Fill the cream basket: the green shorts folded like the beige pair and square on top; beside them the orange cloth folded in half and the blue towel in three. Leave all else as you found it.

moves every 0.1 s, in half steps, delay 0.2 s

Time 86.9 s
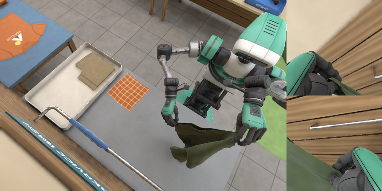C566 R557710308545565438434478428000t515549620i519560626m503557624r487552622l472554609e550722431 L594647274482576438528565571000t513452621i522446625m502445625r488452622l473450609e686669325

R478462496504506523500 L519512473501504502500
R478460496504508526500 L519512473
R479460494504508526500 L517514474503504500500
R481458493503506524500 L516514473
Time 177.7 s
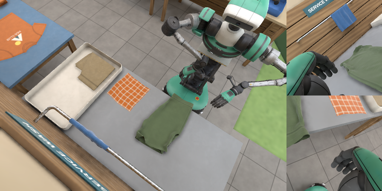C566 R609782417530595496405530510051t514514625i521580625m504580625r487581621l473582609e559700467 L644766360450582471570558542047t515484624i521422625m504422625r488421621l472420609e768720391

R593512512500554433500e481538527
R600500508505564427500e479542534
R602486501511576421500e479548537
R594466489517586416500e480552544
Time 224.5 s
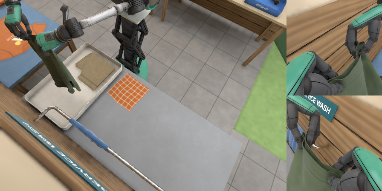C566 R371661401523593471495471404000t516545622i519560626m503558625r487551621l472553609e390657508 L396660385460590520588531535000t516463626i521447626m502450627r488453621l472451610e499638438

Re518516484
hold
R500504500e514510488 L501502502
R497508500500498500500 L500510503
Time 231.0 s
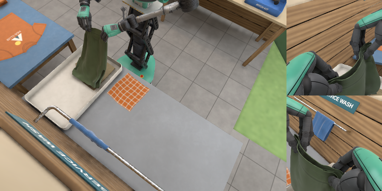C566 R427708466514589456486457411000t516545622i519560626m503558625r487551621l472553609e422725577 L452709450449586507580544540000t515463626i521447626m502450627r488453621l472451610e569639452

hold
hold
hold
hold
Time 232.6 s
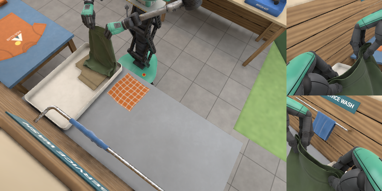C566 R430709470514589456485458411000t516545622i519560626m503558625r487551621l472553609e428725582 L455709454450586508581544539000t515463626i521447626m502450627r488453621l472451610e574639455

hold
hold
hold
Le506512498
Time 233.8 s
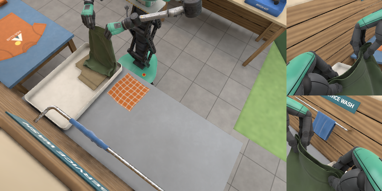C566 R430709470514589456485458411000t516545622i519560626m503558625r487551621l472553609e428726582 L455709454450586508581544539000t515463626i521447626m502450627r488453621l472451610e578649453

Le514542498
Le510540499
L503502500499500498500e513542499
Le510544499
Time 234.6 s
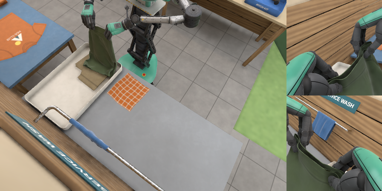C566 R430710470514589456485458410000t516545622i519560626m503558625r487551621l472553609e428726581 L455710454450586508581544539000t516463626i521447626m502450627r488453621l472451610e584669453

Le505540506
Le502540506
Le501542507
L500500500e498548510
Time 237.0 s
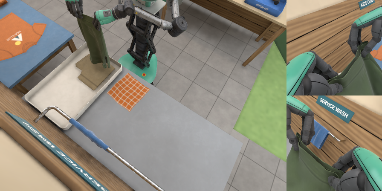C566 R420677458515590460489461408000t516545622i519560626m503558625r487551621l472553609e417705557 L444677442452586514584542534000t516463626i521447626m502450627r488453621l472451610e565684451

R476490473501496502500 L479494473503502500500
R475492471501496502500 L476494470502502499500
R474492470503496500500 L474494470502502499500
R472492468503496500500 L472494468502502499500
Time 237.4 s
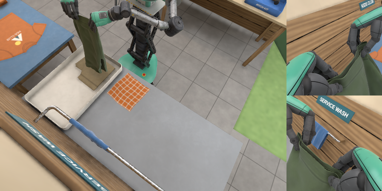C566 R415675453516591462491463408000t516545622i519560626m503558625r487551621l472553609e417700553 L440676437452586516585541533000t516463626i521447626m502450627r488453621l472451610e559683450

R472492466501496502500 L474494467502502499500
R472492466501496502500 L472494466503502500500
R471492464503496500500 L472494466503502500500
R472494466504494502500 L474494467
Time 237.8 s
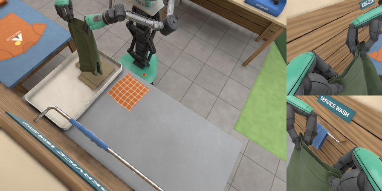C566 R409674446517592464494465407000t516545622i519560626m503558625r487551621l472553609e417693548 L434675430453586518586540532000t516463626i521447626m502450627r488453621l472451610e551681450

R472494466504494502500e501448477 L474496467500502500500
R474492467501496502500e498446483 L475494469500504500500
R474492470501496502500 L476496470
R476494473 L476496473502502499500
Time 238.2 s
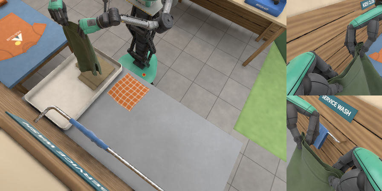C566 R402673437519593468498468405000t516545622i519560626m503557625r487551621l472553609e417681541 L427674422454586521587539531000t516463626i521447626m502450627r488453621l472451610e540678451

R479496476503498500500 L479496476
R480494477501498502500 L483494478
R486494481501496502500 L487496482501500502500
R489496488 L491498487
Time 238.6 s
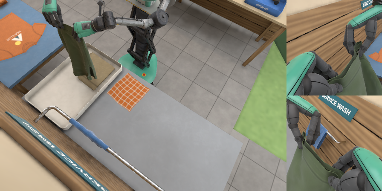C566 R398672432519593470500469405000t516545622i519560626m503557625r487551621l472553609e420673537 L423673417455586522587538530000t516463626i521447626m502450627r488453621l472451610e534674453

R493496492 L493498492
L497498497
L500498500
hold
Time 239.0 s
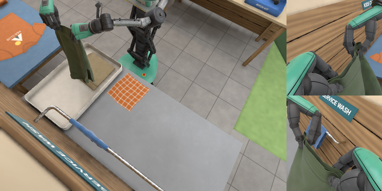C566 R396672430519594471501470405000t516545622i519560626m503557625r487551621l472553609e423664534 L421673415454586523587538531000t516463626i521447626m502450627r488453621l472451610e529672454

R500498500
R500498500
L502498499500502500500
hold
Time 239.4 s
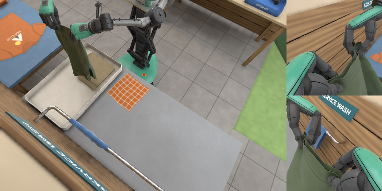C566 R396672430519594471501470405000t516545622i519560626m503557625r487551621l472553609e423664534 L421673415454586522587538531000t516463626i521447626m502450627r488453621l472451610e529671454

L501498502
hold
hold
hold
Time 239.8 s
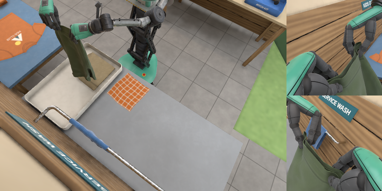C566 R396672430519594470501470405000t516545622i519560626m503557625r487551621l472553609e423664534 L421673414454586523587538530000t516463626i521447626m502450627r488453621l472451610e528671455

hold
hold
hold
hold
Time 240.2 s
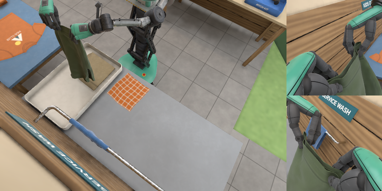C566 R396672430519594470501470405000t516545622i519560626m503557625r487551621l472553609e423664534 L421673414454586523587538530000t516463626i521447626m502450627r488453621l472451610e528671455

hold
hold
hold
hold
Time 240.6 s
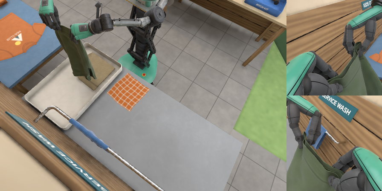C566 R396672430519594471501470405000t516545622i519560626m503557625r487551621l472553609e423664534 L421673414454586523587538530000t516463626i521447626m502450627r488453621l472451610e528671455

hold
hold
hold
hold
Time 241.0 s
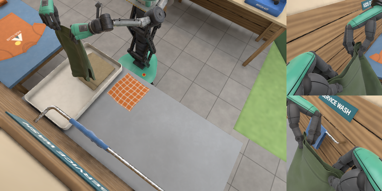C566 R396672430519594471501470405000t516545622i519560626m503557625r487551621l472553609e423664534 L421673414454586523587538530000t516463626i521447626m502450627r488453621l472451610e528671455

hold
hold
hold
hold
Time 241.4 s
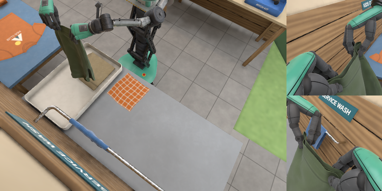C566 R396672430519594470501470405000t516545622i519560626m503557625r487551621l472553609e423664534 L421673414454586523587538530000t516463626i521447626m502450627r488453621l472451610e528671455

hold
hold
hold
hold
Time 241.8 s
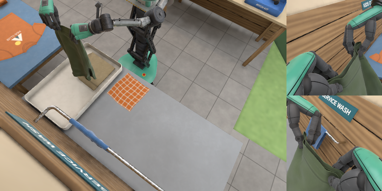C566 R396672430519594471501470405000t516545622i519560626m503557625r487551621l472553609e423664534 L421673414454586523587538530000t516463626i521447626m502450627r488453621l472451610e528671455

hold
hold
hold
hold
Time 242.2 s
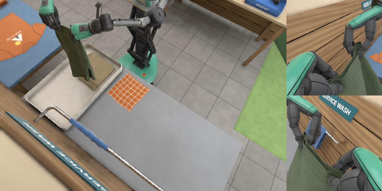C566 R396672430519594471501470405000t516545622i519560626m503557625r487551621l472553609e423664534 L421673414454586523587538530000t516463626i521447626m502450627r488453621l472451610e528671455

hold
hold
hold
hold
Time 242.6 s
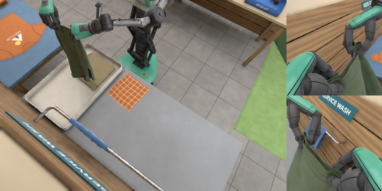C566 R396672430519594471501470405000t516545622i519560626m503557625r487551621l472553609e423664534 L421673414454586523587538530000t516463626i521447626m502450627r488453621l472451610e528671455

hold
hold
hold
hold
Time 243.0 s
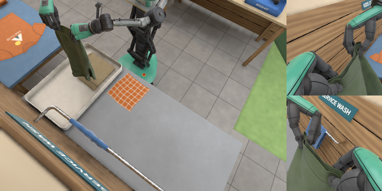C566 R396672430519594471501470405000t516545622i519560626m503557625r487551621l472553609e423664534 L421673414454586523587538530000t516463626i521447626m502450627r488453621l472451610e528671455

hold
hold
hold
hold
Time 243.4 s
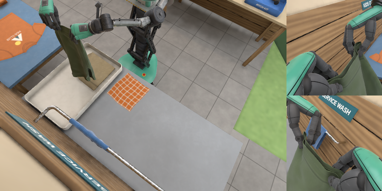C566 R396672430519594471501470405000t516545622i519560626m503557625r487551621l472553609e423664534 L421673414454586523587538530000t516463626i521447626m502450627r488453621l472451610e528671455

hold
hold
hold
hold
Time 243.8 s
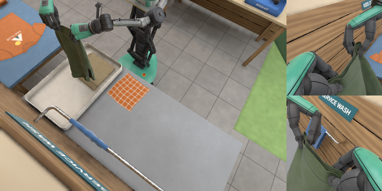C566 R396672430519594471501470405000t516545622i519560626m503557625r487551621l472553609e423664534 L421673414454586523587538530000t516463626i521447626m502450627r488453621l472451610e528671455

hold
hold
hold
hold
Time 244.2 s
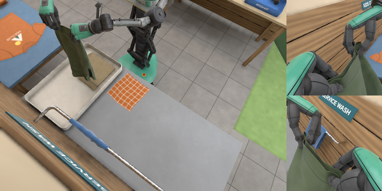C566 R396672430519594471501470405000t516545622i519560626m503557625r487551621l472553609e423664534 L421673414454586523587538530000t516463626i521447626m502450627r488453621l472451610e528671455

hold
hold
hold
hold
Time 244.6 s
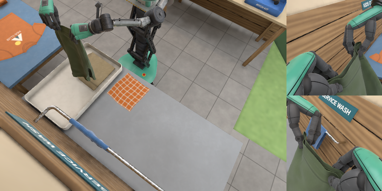C566 R396672430519594471501470405000t516545622i519560626m503557625r487551621l472553609e423664534 L421673414454586523587538530000t516463626i521447626m502450627r488453621l472451610e528671455

hold
hold
hold
hold
hold
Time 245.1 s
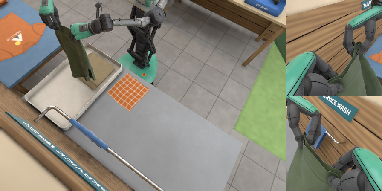C566 R396672430519594471501470405000t516545622i519560626m503557625r487551621l472553609e423664534 L421673414454586523587538530000t516463626i521447626m502450627r488453621l472451610e528671455

hold
hold
hold
hold
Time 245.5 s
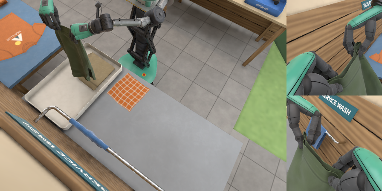C566 R396672430519594471501470405000t516545622i519560626m503557625r487551621l472553609e423664534 L421673414454586523587538530000t516463626i521447626m502450627r488453621l472451610e528671455

hold
hold
hold
hold
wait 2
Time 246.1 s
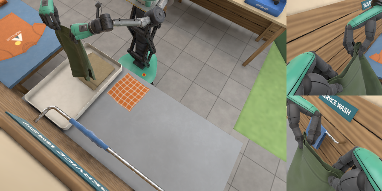C566 R396672430519594471501470405000t516545622i519560626m503557625r487551621l472553609e423664534 L421673414454586523587538530000t516463626i521447626m502450627r488453621l472451610e528671455

hold
hold
hold
hold
hold
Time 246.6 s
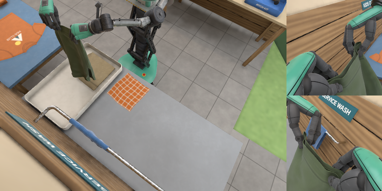C566 R396672430519594471501470405000t516545622i519560626m503557625r487551621l472553609e423664534 L421673414454586523587538530000t516463626i521447626m502450627r488453621l472451610e528671455

R500504503 L501504502
R500510503 L500512503
R498520501 L500522503
R498524501 L500528500499500498500
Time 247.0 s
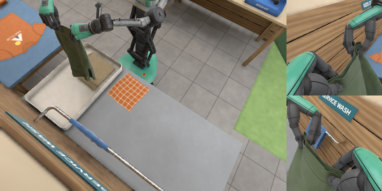C566 R396673430519594471501470405000t516545622i519560626m503557625r487551621l472553609e423665534 L421674415454586523587538530000t516463626i521447626m502450627r488453621l472451610e529672454

R498528501502500499500 L500528500
R500524503 L501524502
R503518503 L503518503
R505512506 L505514506
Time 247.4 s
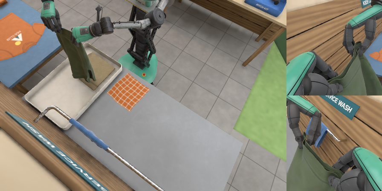C566 R395678430520594471501470405000t516545622i519560626m503557625r487551621l472553609e422669535 L420680415455586522588538530000t516463626i521447626m502450627r488453621l472451610e530675454

R506508510 L508510509e517510495
R508510515 L511510512e523510493
R512508516 L512508516
R514506519498502501500 L516508521t505455475
